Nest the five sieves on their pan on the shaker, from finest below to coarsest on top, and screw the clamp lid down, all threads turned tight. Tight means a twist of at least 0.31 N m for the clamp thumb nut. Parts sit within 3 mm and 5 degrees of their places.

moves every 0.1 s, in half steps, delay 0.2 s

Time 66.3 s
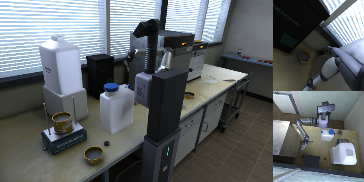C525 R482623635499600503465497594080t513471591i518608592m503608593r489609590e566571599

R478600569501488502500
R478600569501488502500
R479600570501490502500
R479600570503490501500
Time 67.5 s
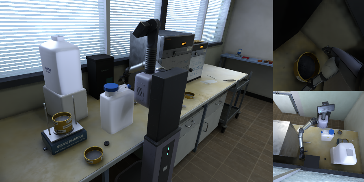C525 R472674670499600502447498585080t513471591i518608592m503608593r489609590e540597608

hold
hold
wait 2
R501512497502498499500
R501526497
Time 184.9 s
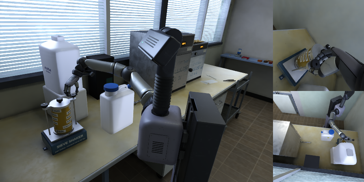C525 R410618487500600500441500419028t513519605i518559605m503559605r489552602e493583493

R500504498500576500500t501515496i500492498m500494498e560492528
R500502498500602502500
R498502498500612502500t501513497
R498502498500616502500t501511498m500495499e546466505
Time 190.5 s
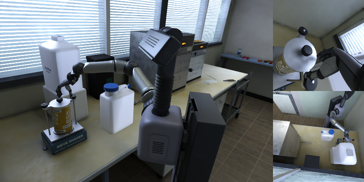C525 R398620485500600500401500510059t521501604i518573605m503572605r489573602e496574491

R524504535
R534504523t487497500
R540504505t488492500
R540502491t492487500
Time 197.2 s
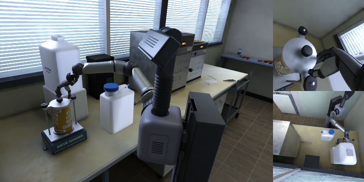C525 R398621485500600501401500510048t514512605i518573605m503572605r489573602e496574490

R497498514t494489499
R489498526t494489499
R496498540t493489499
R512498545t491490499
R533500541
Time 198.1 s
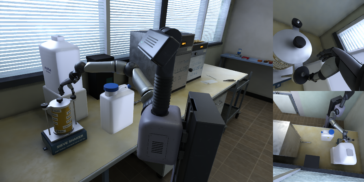C525 R400621493500600500401500511060t507500604i518573605m503572605r489573602e498576493

R543498455500496500500t506506501
R529498463500472500500
R517500477500442498500
R503500493500418498500
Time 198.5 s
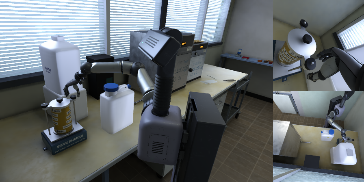C525 R408621490499600501400499510056t511504604i518573605m503572605r489573602e506577496

R500500498500408500500
R500498498500406500500
R500498498500406500500
R500498498500406500500
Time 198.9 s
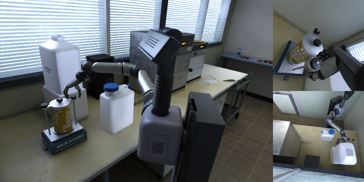C525 R410621487501600501405501469055t513505604i518573605m503572605r489573602e505581498

R498498498500408502500
R501498496500432502500
R501498496
hold
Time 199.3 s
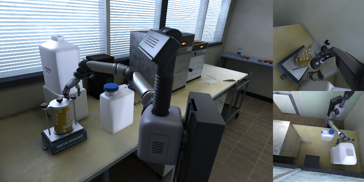C525 R410621487500600500436501424055t513505604i518573605m503572605r489573602e495584494

hold
hold
Rt500504500i500497500m500497500r500497500
Rt500512500i500488500m500488500r500488500
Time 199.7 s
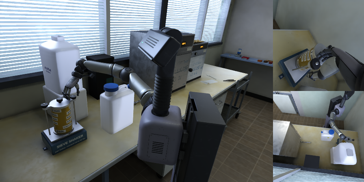C525 R410621487500600500449500414055t513505604i518573605m503572605r489573602e491585492

Rt500513500i500488500r500488500
Rt500512500i500488500m500488500r500488500
Rt500510500i500488500m500488500r500488500
Rt500509500i500500499m500493500r500495500
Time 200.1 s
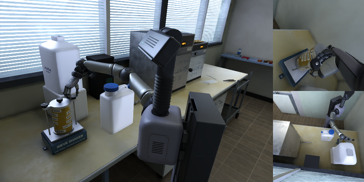C525 R410621487500600500448500414033t513516604i518562605m503562605r489562602e491585492

Rt501512497i500492497m501498498r500497500
Rt503529489i499483494m501494496
Rt505540479i499474490m501488494
Rt505538481
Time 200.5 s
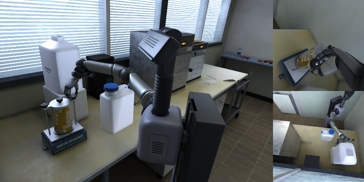C525 R410621487500600500448500414027t513520605i518560605m503559606r489555602e491585492

Rt505539480i499472490m501485495r500497500
Rt505538480
hold
hold
R501498496500522500500t505535483i496475491
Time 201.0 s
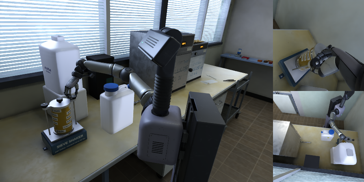C525 R410621487500600500448500414025t512522604i520559605m503559605r489552602e491585492

R501498496500548500500t506538480i495473489m500484494e544498527
R501498496500574500500t506537482i495476491m500486495
R500498498500590500500t507530487i493482493m500488495
R500498498500588502500t510533486i492481493m501486495
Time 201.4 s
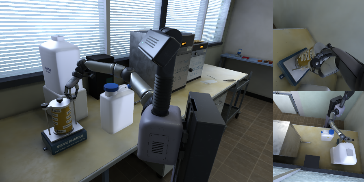C525 R410621487500600500439500421024t511521604i524556605m503559605r489551602e494584494

R498498500500578502500t510536482i495477491m501485494
R498498500500550502500t510540479i497474490m501484494
Ri498474489
hold
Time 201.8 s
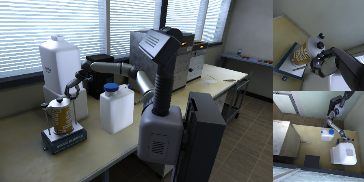C525 R410621487500600500408500460025t511521604i519558606m503559605r489551602e504582498

hold
R500498500500502500500
hold
hold
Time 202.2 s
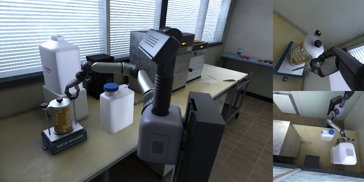C525 R410621487499600500405500470025t514521604i512559605m502557605r489551602e506581498

R500498498500520500500
R502498498500542500500t504540479m502487495e511488498
R502498498500564500500
R500498498500576500500
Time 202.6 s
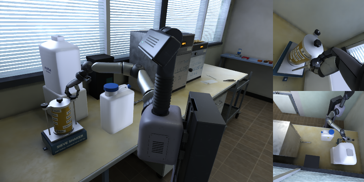C525 R410621487500600500403500475025t514521604i513559605m502557605r489551602e506580498

R500498500500576500500e499462482
R500498500500568500500
R502498500500544500500
R502498500500524500500m500485493
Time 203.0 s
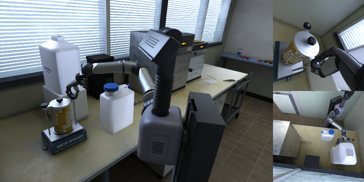C525 R410621487500600500401500517025t510521604i514559605m503558606r489551602e507575496

hold
hold
hold
R502498502500518500500
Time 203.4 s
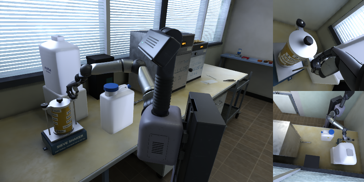C525 R410621487499600500405499531025t508521604i514559605m502558605r489551602e506572494

R502498502500536500500
R502498502500556500500t512540479e478474476
R502498500500566498500
R502498500500566500500
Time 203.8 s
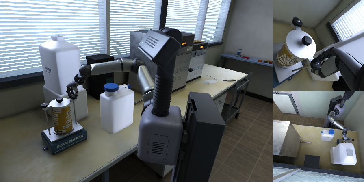C525 R410621487499600500409499542025t509521604i514559605m502558605r489551602e506571493

R504498501500558500500
R504498501500540500500
hold
hold
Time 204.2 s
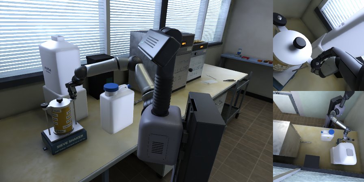C525 R409621487499600501429499571025t509521604i514559605m502558605r489551602e501566488

hold
hold
R504498501500530498500
R504498501500552500500e467490471
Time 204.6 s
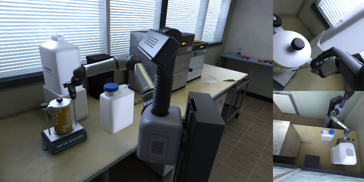C525 R409621487499600501433499574025t508520604i514559605m502558605r489551602e499565486

R504498501500548500500
Rt513541479
hold
Rt515541478i502474490m501486494
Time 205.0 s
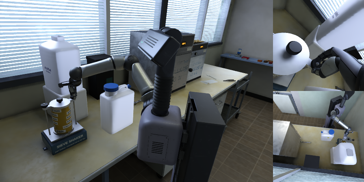C525 R409621487499600501450499587025t507520604i515558605m502558605r489551602e496563483

hold
Rt513534486i500481493m501489496
Rt502512497i495493498m500498499
Rt496499500i494501500m500503501r500501500
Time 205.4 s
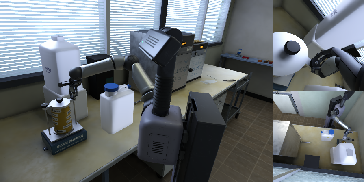C525 R410621487499600501452499588023t511521604i522558606m502556604r489551602e495563482

Rt497498500i497502500m500504501r500503500
Rt499497500i498503500m500505501r500504500
R503498496t499497499i499504499m500505500r500505500
Rt502488500i499511500m500511500r500513500
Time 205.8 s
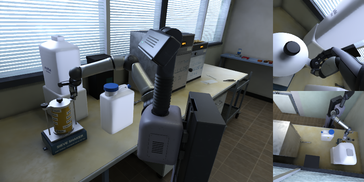C525 R410621487499600501453499588030t508517604i517561606m502559605r489553602e495563482

Rt504491500i500509500m501508500
Rt504495500i501504500r500511500
Rt503500500m501501500
Ri501499500
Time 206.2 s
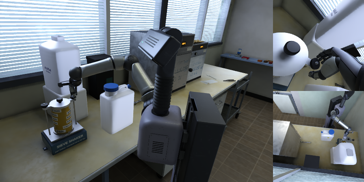C525 R410621487500600501453499588049t510508604i516570605m503569605r489566602e495563482

Ri501500500
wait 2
R500478498
R500460498
R501446496500496500500
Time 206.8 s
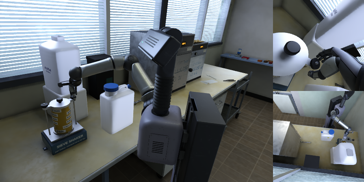C525 R410621487500600501453499588048t512509604i518570605m503570605r489570602e495563482

R500448492500490500500
R496462487500478500500
R493478484500466500500
R490492480500458500500
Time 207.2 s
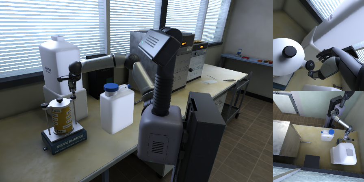C525 R410613487499600501450499586048t512509604i518570605m503570605r489570602e496561481

R486496479500456500500e510516520
R484498477500454500500
R482498474500454500500
R482498474500454500500
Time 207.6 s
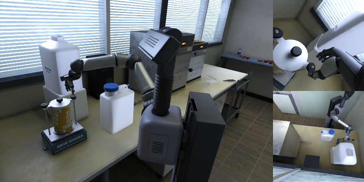C525 R408611484500600500430499572048t512509604i518570605m503570605r489570602e498562483

R481496472500454500500
R477498473500454500500
R475498471500456500500
R471498470500456500500
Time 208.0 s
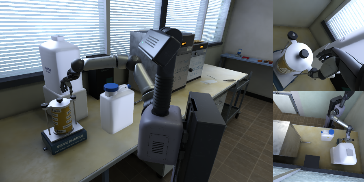C525 R404611479500600500413500549048t512509604i518570605m503570605r489570602e499564485

R469496468500454500500
R467498467500454500500
R466500465500454500500
R464500465500454502500
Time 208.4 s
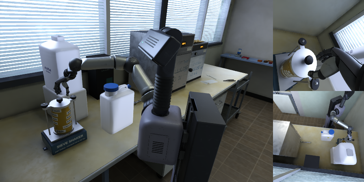C525 R399611474500600500403500524048t512509604i518570605m503570605r489570602e496567486

R462498462500454502500
R458498462502454500500
R457498459502456500500
R453500459502456500500
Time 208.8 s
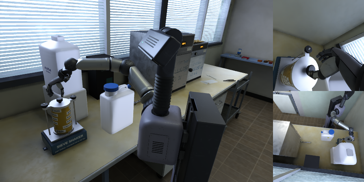C525 R392611468500600500400500496048t512509604i518570605m503570605r489570602e490571484

R453502459500456500500
R458504464500460500500
R469510470500468500500
R481526480500480502500
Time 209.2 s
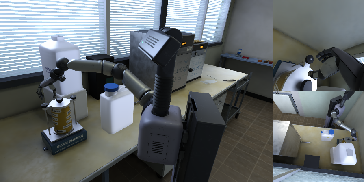C525 R384611462500600501405501470048t512509604i518570605m503570605r489570602e480575478

R490540488e487528502
R497546493
R500542498
R502526498
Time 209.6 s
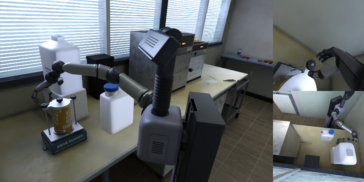C525 R380616459500600500409500459048t512509604i518570605m503570605r489570602e474580474

hold
hold
hold
hold
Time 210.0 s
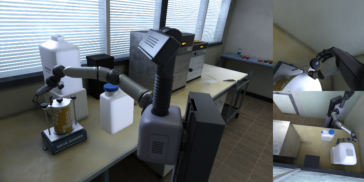C525 R380621459500600500409500459048t512509604i518570605m503570605r489570602e475583476

Rt501509500i500492500m500491500r500491500
Rt501513500i500488500m500488500r500488500
Rt500512500i500488500m500488500r500488500
Rt500510500i500488500m500488500r500488499
Rt500505499i500495499m500498499r500495500
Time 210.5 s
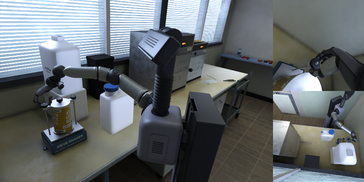C525 R380621459500600500409500459031t513518604i518561606m503560606r489561603e475583476

Rt502522493i499487496m501494497
Rt505537483i499479491m501490494
R503498496t506541480i499476490m501488495
Rt506540479i499473489m500485494r500499500
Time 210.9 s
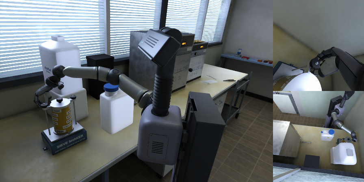C525 R380621459500600500409500459026t512520604i518559606m503558606r489554603e475583476

Rt506537482i499474490m500485495r500498500
Rt505531487i499478493m501488496
Rt506534484i498476491m501487496
Rt506538481i496473490m501487495
Rt507540479i498472489m501486494
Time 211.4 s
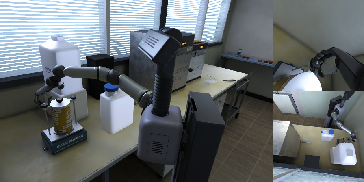C525 R380621459499600500409500459024t512521604i521559605m503557605r489552603e475583476

hold
hold
Rm501487495
hold
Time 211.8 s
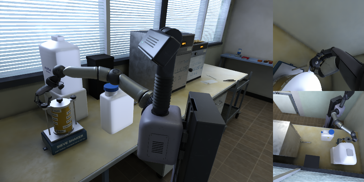C525 R380621459499600500409500459024t513521604i522559606m503557605r489552603e475583476

R501498492500510500500
R501498492500530500500
R501498492500554500500i493472488
R501498492500574500500
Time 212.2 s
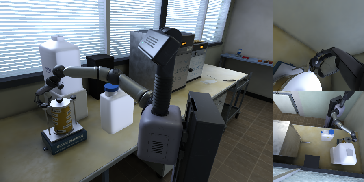C525 R380621459500600500407500463023t512521604i523558606m503556605r489552603e475582476

R501498494500580500500t511540479e509452475
R501496496500576500500
R500496498500558502500t516540478m501485494
hold
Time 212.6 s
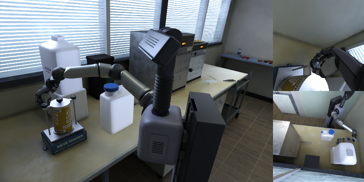C525 R380621459500600500400500503023t506522603i523557605m503558605r489552603e477575474

Rt517540478i494473488
hold
Rt518540477i495472487
hold
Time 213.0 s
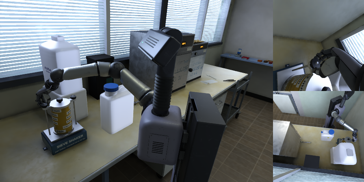C525 R380621459499600500402499522023t507521604i521558605m504557605r489552603e477571471

R501498496500510500500i498472488m501487495
R499498494500526500500
R499498494500542500500
R498498491500558500500t506541478i502472489m501489496
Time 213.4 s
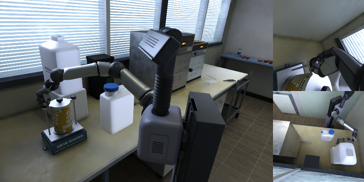C525 R381621459500600500403499525024t516521604i516560606m503555605r489552603e477571470

R498496491500562500500
R498496491500560500500
R497496493500546500500e482502464
hold
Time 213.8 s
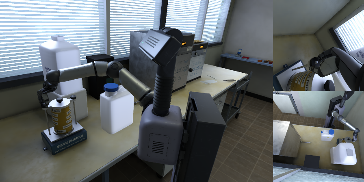C525 R381621459500600500415500553024t516521604i515560605m503555605r489552603e475568463

Rt507541478
hold
hold
R499498496500520502500
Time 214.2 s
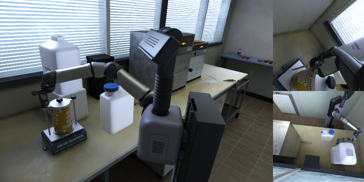C525 R381621459500600500424500565024t514521604i515560605m503556605r489552603e473569459

R499498496500538502500
R499498496502552500500
R497498495500554500500t508540479m501488495
R497498495500538500500
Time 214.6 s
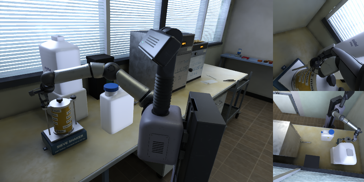C525 R381621459500600500433500574024t513521604i515560605m503556605r489552603e472569457

R497498495
hold
hold
Rt511533486i502479493m501490496
